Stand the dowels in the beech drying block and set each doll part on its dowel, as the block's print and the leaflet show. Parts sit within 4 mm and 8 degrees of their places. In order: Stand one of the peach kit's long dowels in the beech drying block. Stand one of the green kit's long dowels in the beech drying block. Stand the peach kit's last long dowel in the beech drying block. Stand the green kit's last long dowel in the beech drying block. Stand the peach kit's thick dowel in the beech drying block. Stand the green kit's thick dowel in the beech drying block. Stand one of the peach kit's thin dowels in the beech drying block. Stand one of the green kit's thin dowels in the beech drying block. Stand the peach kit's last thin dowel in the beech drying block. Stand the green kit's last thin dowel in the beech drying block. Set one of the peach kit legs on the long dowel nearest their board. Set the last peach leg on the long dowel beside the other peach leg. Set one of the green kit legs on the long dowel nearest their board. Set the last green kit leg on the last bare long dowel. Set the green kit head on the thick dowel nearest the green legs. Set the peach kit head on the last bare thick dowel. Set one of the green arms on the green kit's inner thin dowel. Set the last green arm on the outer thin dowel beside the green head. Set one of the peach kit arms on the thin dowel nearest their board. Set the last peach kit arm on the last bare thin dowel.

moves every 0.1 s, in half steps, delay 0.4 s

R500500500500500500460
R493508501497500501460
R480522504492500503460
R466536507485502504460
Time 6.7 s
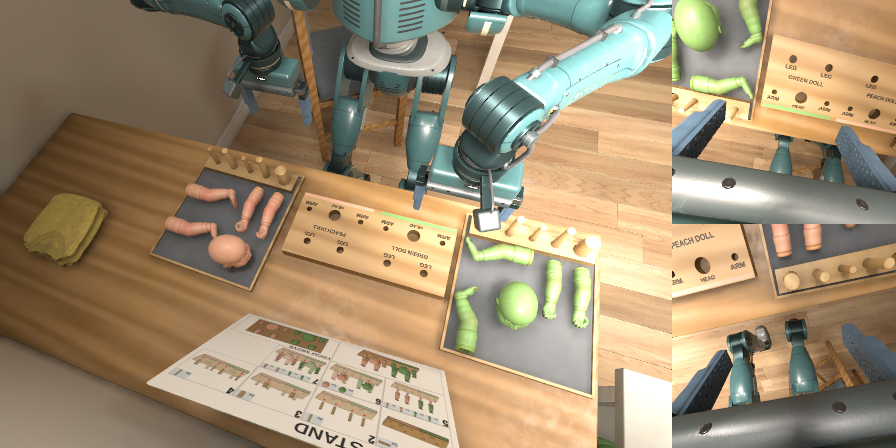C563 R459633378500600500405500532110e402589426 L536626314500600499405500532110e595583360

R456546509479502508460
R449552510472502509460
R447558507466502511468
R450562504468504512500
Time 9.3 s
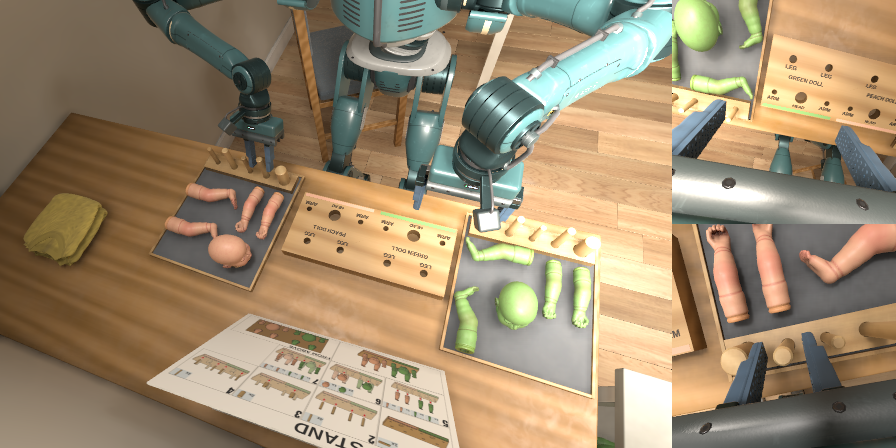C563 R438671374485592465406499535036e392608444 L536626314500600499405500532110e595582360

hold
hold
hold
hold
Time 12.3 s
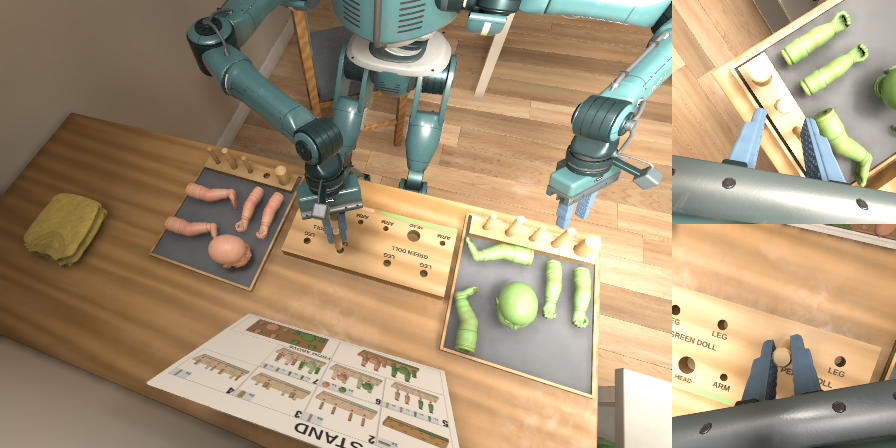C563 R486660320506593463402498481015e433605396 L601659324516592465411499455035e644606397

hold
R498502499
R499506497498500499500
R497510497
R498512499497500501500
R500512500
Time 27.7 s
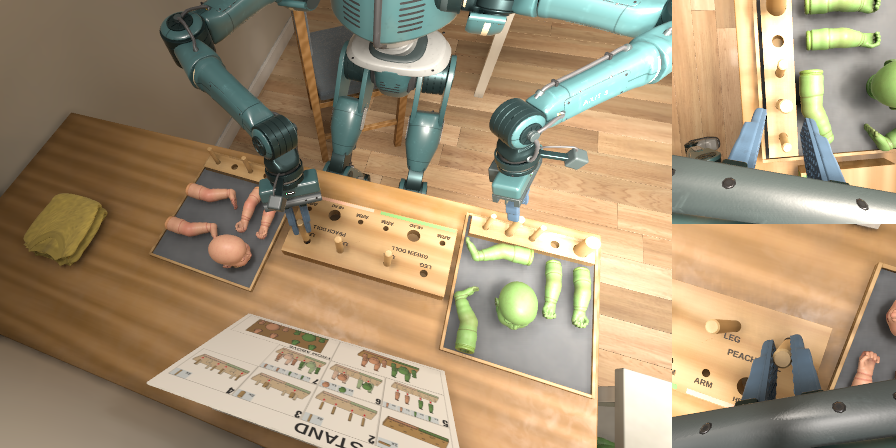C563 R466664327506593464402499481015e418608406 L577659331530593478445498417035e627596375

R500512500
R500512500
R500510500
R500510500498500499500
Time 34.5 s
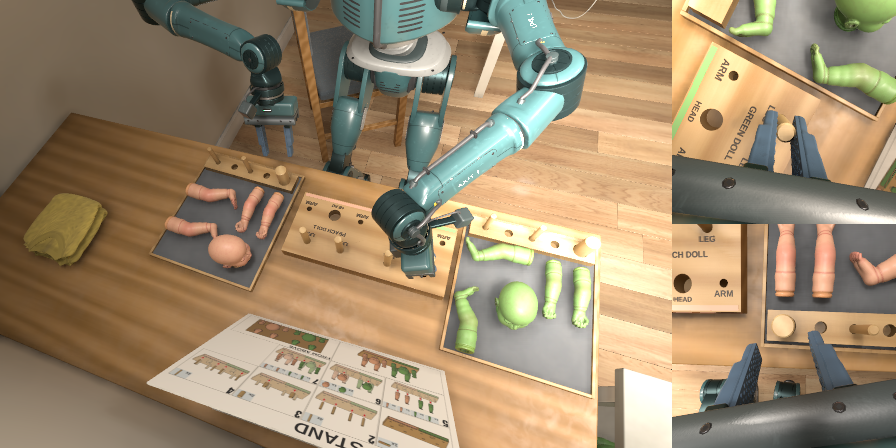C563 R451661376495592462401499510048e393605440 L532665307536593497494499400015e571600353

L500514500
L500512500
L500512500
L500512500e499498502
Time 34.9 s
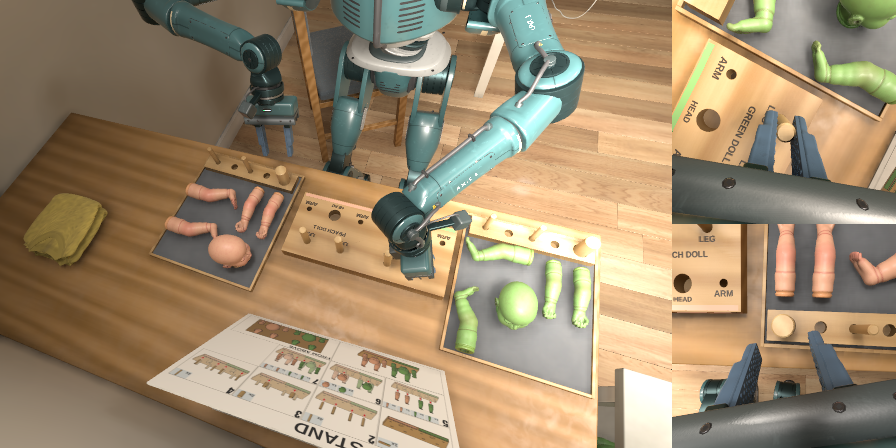C563 R451661376495592462401499510048e393605440 L532667307536593496494498400015e571602353

L500510500
L500506500
L500504500499500502500
hold
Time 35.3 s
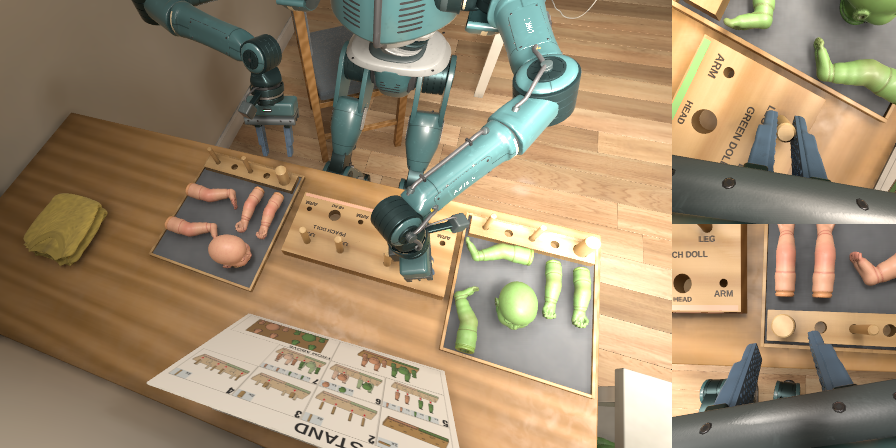C563 R451661376495592462401499510048e393605440 L531670307536593496494498400015e570603353

hold
L501502498500500500521
hold
L500500500
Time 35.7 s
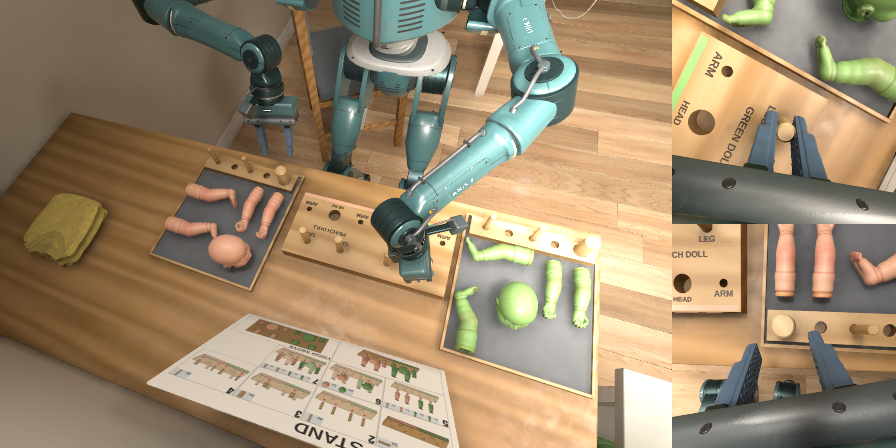C563 R451662376495592462401499510048e393604440 L531672307536593496494498400015e570603353

hold
R499504497 L497494501
R499516493 L493478501
R499530488 L484462502
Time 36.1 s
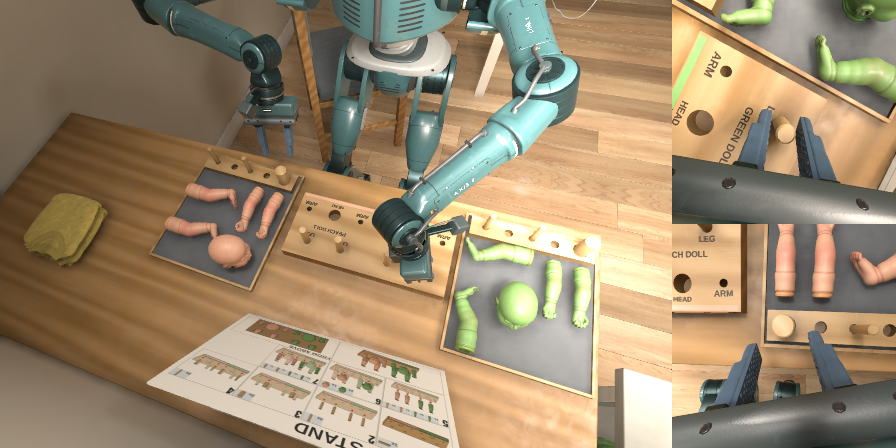C563 R451662376495592462401499510048e393604440 L532672306536593496494498400030e570603353

R498542484 L481456503
R498550479 L483460503
R499548482 L490474502
R498538484
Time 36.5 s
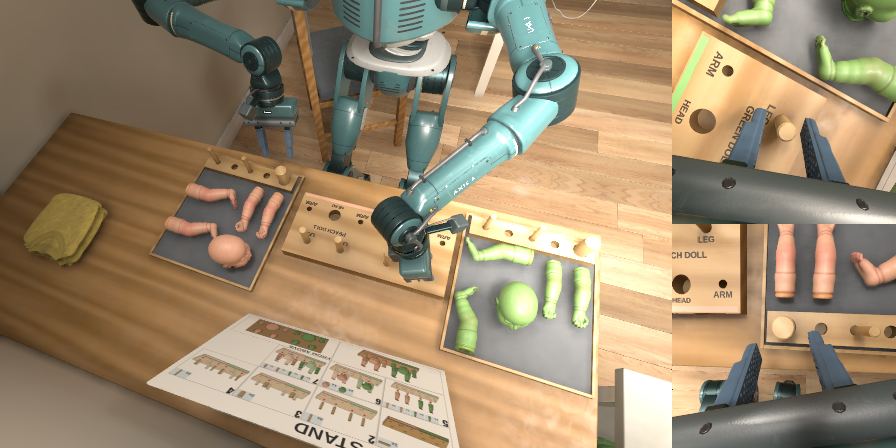C563 R451663375495592462401499510048e393605440 L531670307535593496494498400036e570602353

R499528488
R499520493
R500510496
hold
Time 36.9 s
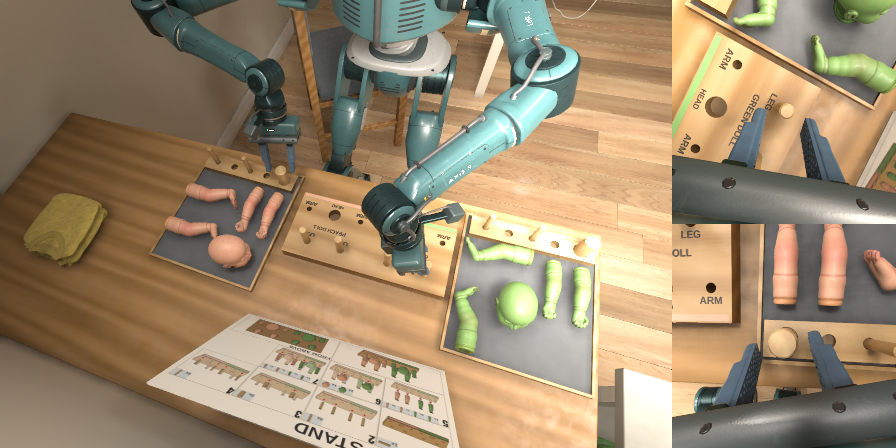C563 R450673371495592462401499510048e394610437 L528662307535593496494498400036e568599353

hold
R500498500500500500460
R500498500500500500460
R500500500500500500460
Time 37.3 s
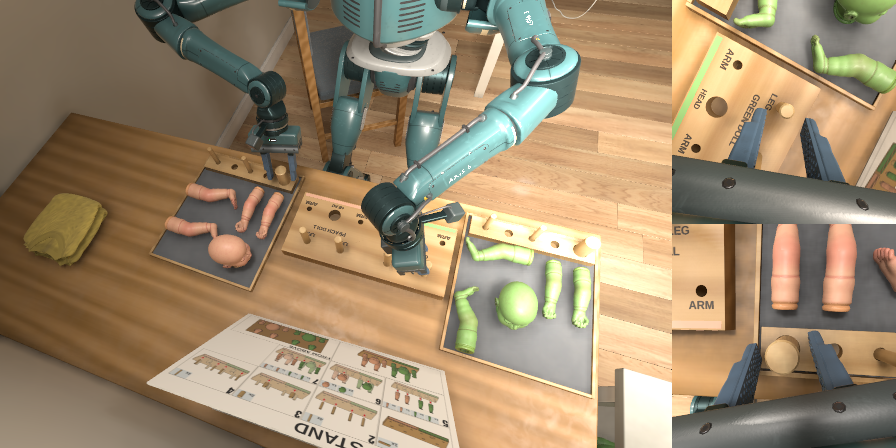C563 R450677369495592462401499510048e395612435 L528662307535593496494498400036e568599353

R500500500500500500466
hold
hold
hold
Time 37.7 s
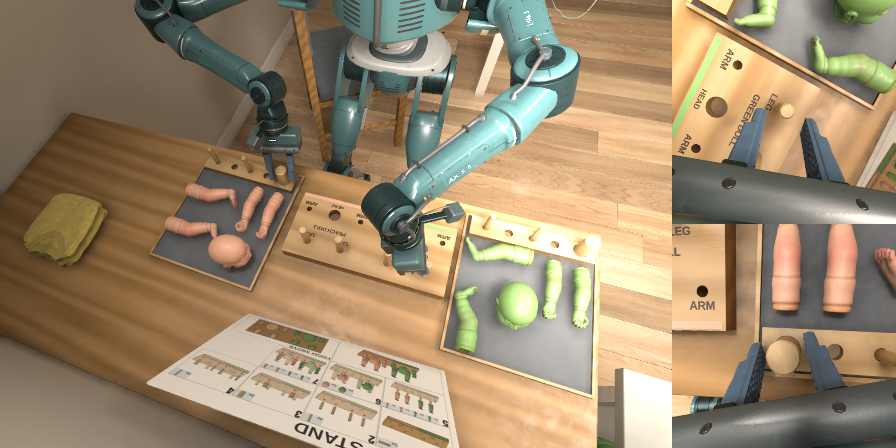C563 R450677369495592462401499510035e395612435 L528662307535593496494498400036e568599353

hold
R500484500 L521498503500498500512
R503466499 L546496505
R513452491e506472487 L567492506500496500500e565482503
R528446477e514466469 L582488508500494500500
R548448458500498500500 L593486509500492500500
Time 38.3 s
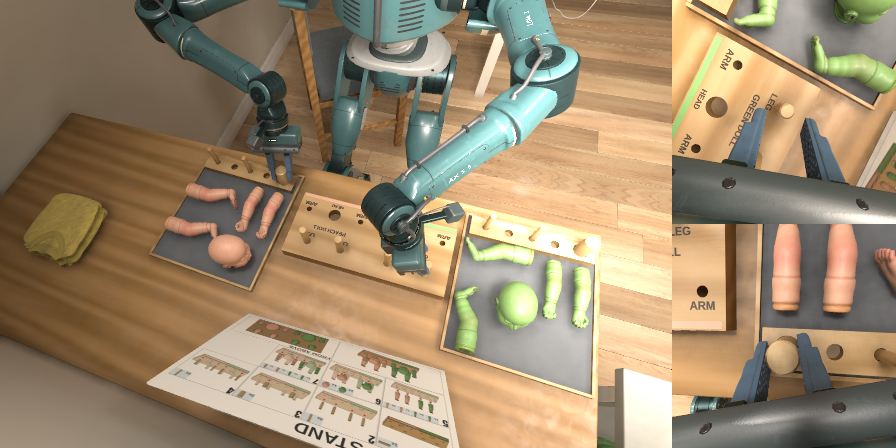C563 R450677369495592462401499510027e395612435 L528662307535593496494498400036e568599353

R568456443 L601484509503492499500
R578470434500498500500 L601484509503490499500
R581482433 L601482510500490500500
R578498434500498500500 L602482511500490500500
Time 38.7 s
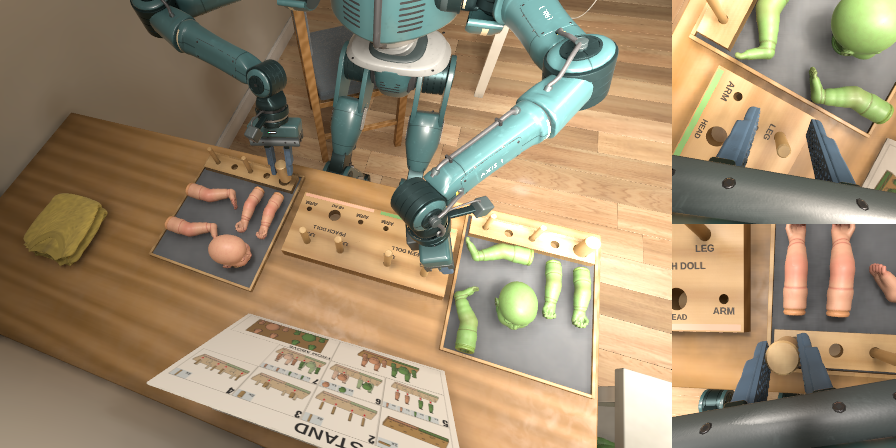C563 R453668367495592462401499510027e396607432 L541660309536593496497497400048e581596354

R574512439 L602484511503490499500e572490535
R557526451498498499500 L602488511503490499500
R537534466 L602492511501490498500
R518534484 L604498512501488498500
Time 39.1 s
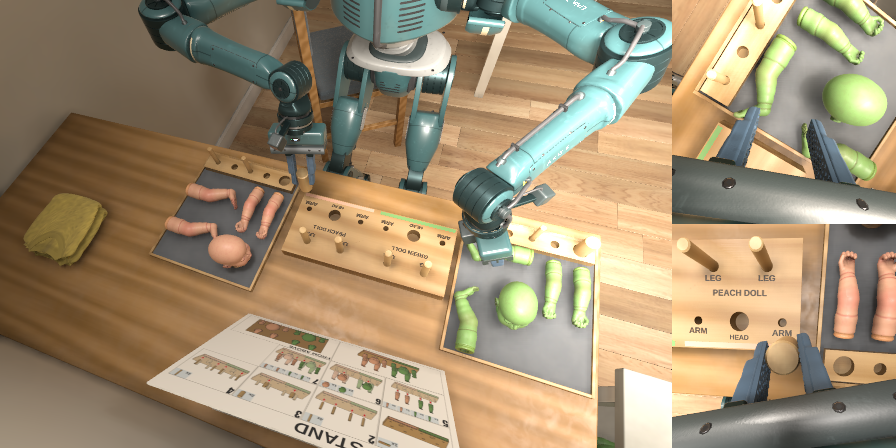C563 R467661355496593462400499509027e409603414 L560657310536593499503498400048e601594359

R504526495 L599504510501488498500
R500514500 L590514510501490498500
L575524510501494498500
L552530506500496500500
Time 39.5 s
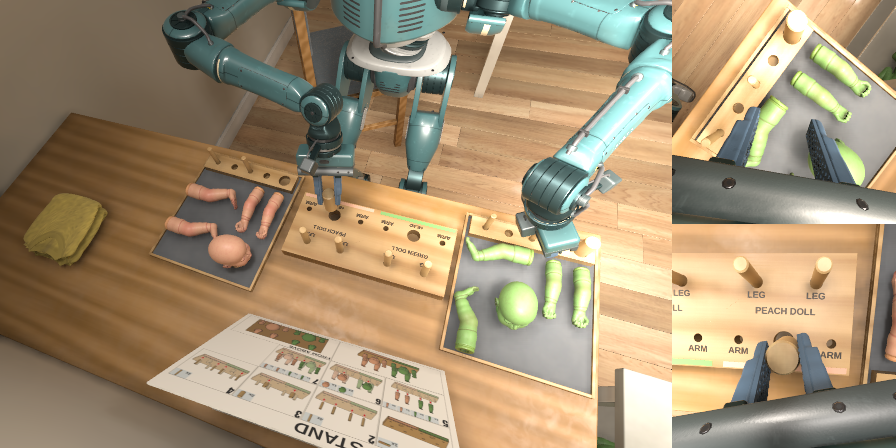C563 R481665343496593462400499508027e421606404 L586654313536593503511498401048e616594367

L531530503
L513518501
hold
hold
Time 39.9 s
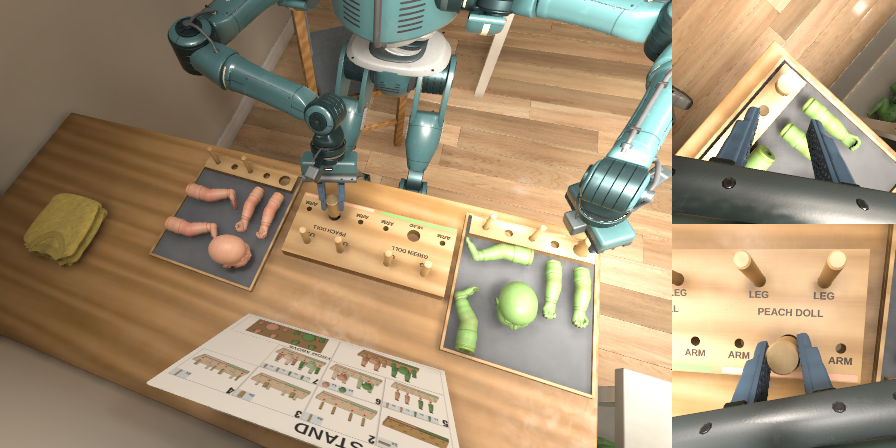C563 R482669342496592462400499508027e422608403 L603656315536593505518499402048e627597374

hold
hold
R498504499
R498508499
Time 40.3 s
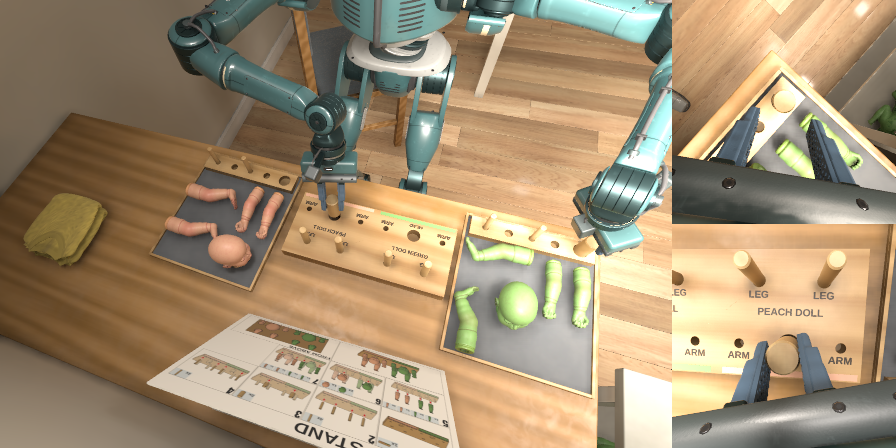C563 R482669342496592462400499508027e422608403 L609661316536593506519499402048e629599376

R500510500
R500510500
R500512500
R500512500
R502512501
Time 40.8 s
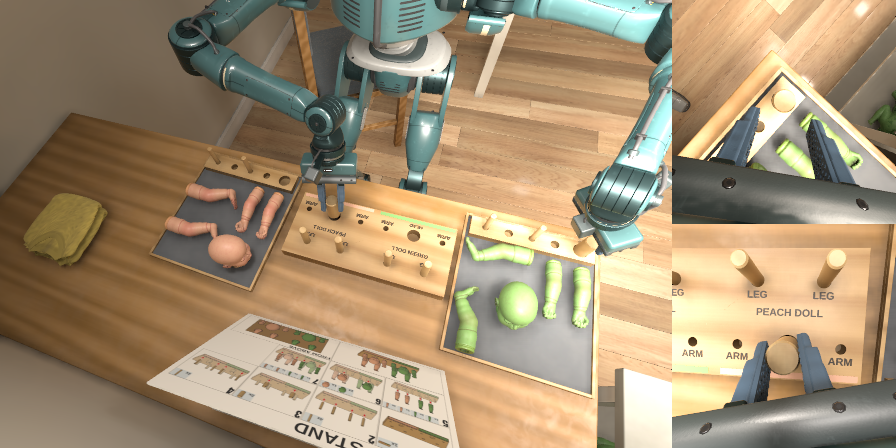C563 R482670342496592462400499508027e421609403 L609661316536593506519499402048e629599376

R502512501
R500512500
R500510500
R500510500
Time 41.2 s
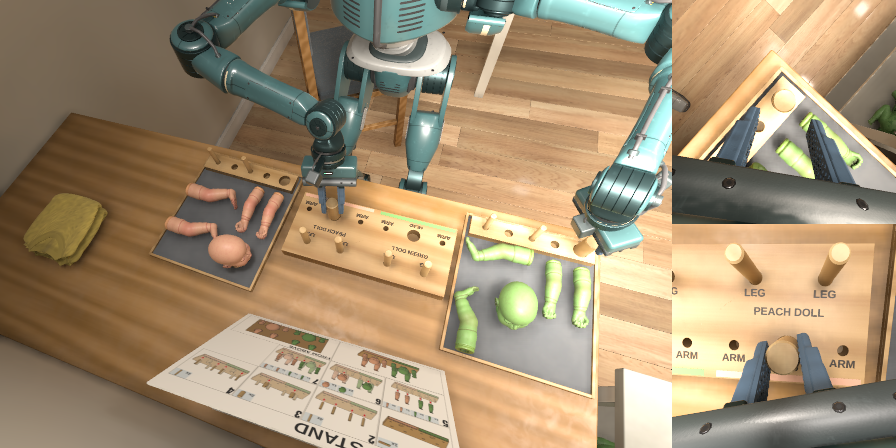C563 R482672342496592462400499508027e422610403 L609661316536593506519499402048e629599376

R500512500
R500512500
R500510500
R500508500
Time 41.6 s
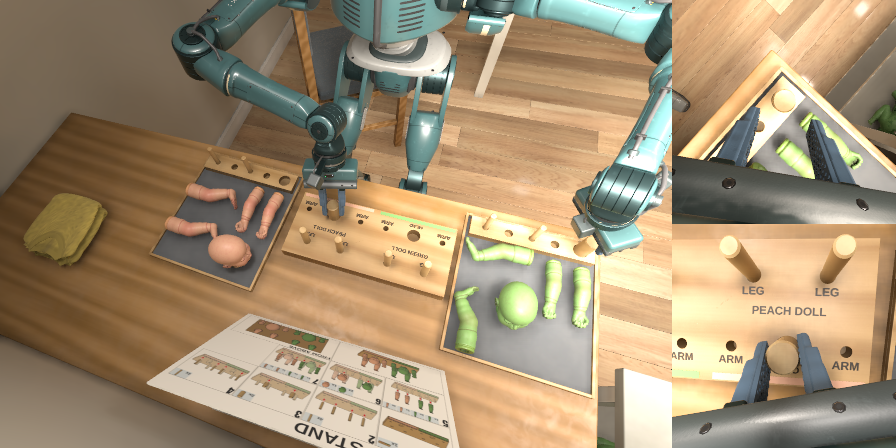C563 R482675342496592462400499508027e422611403 L609661316536593506519499402048e629599376

hold
hold
R500500500500500500521
hold
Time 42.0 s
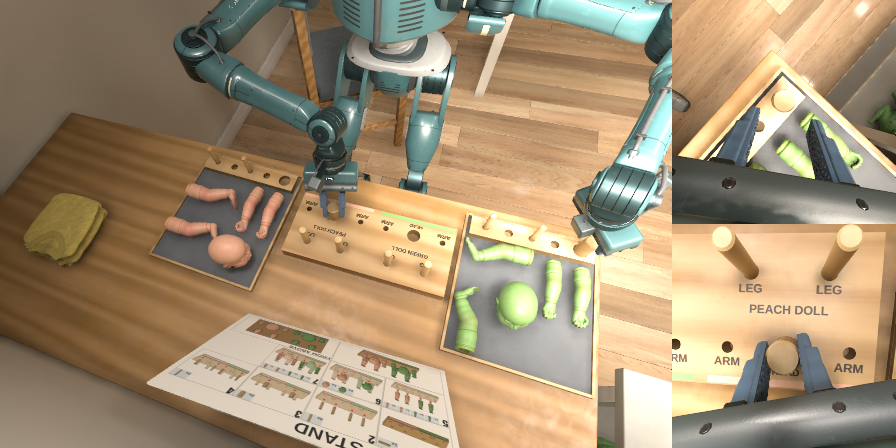C563 R482678342496592462400499508027e422613403 L609661316536593506519499402048e629599376

hold
hold
hold
R500488504 L504508502
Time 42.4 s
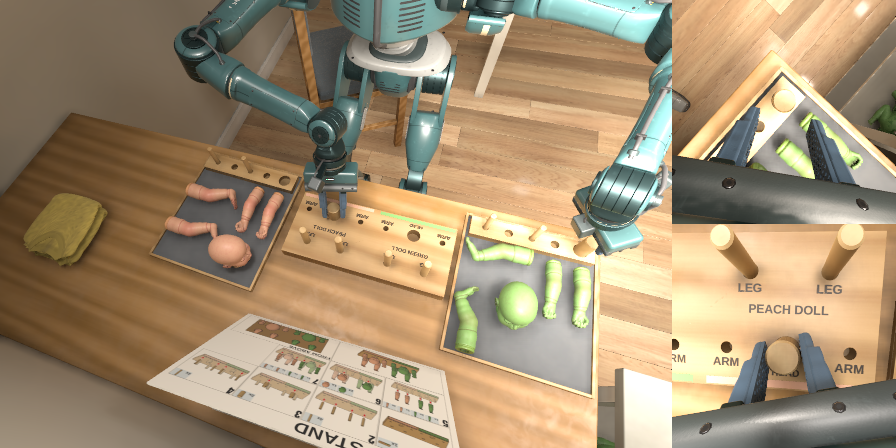C563 R482678342496592462400499508030e422613403 L609661316536593506519499402048e629599376

R501470512 L510522502e500498500
R501458518 L516538503
R501456518 L518546504
R501468513 L520548505501498498500
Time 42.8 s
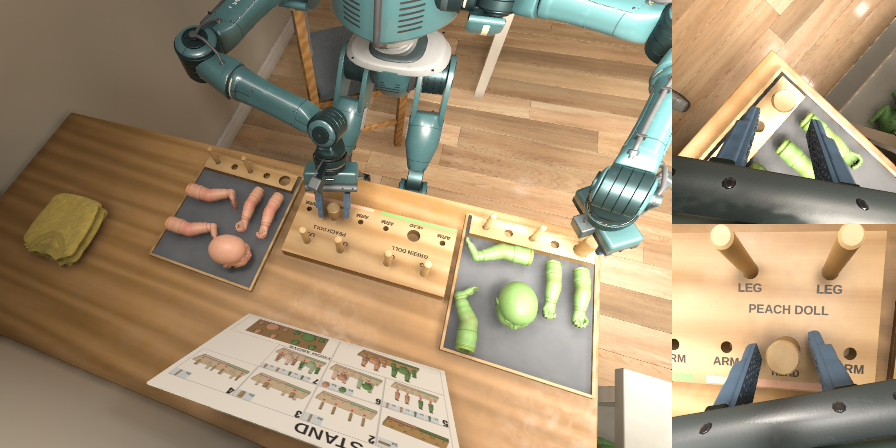C563 R482678342496592462400499508048e422613403 L609661316536593506519499402048e629599376

L518544504
R499498502 L513534501500500500500
L510524502
R500500500 L506514501
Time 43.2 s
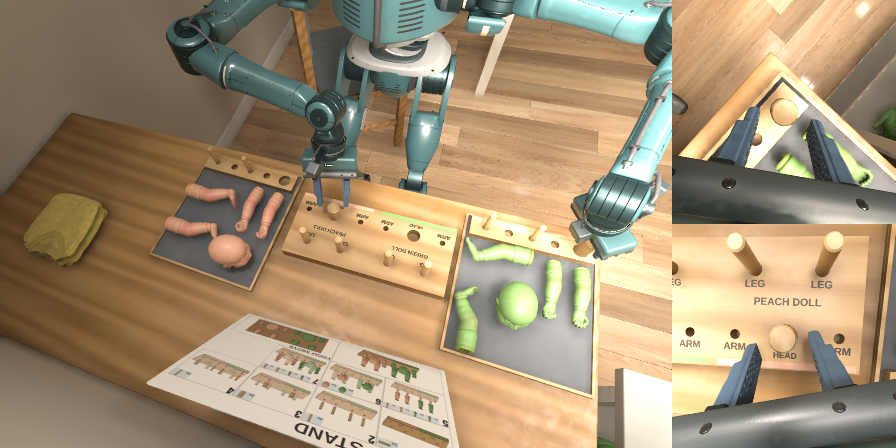C563 R482669346496592462400499508048e420609404 L613670316536593506520499402048e629600376

hold
hold
L500500500500500500460
L500500500500500500460
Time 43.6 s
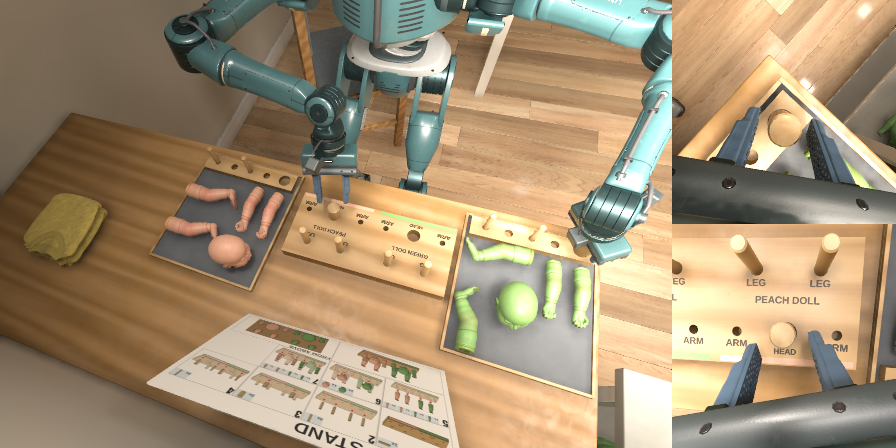C563 R482668346496592462400499508048e420608404 L615676317537593507520499402048e630603376

L500500500500500500460
L500500500500500500466
hold
hold
